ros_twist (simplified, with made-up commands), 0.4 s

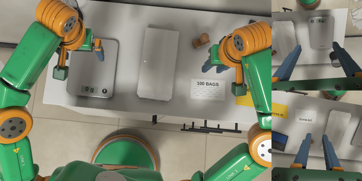R 397 -255 275, 0 2 -100, 0 100 2, 28. L 406 82 312, 0 0 -100, 1 100 0, 80. Camera 218 -58 953, 16 0 -99, 5 -100 0

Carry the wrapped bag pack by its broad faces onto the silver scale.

right_twist: {linear: {x: 0.056, y: 0.080, z: -0.123}, angular: {x: 0.45, y: -0.19, z: -0.05}}
right_gripper: {position: 0.000}
left_twist: {linear: {x: -0.055, y: 0.064, z: 0.024}, angular: {x: 0.03, y: 0.08, z: -0.25}}
left_gripper: {position: 0.080}
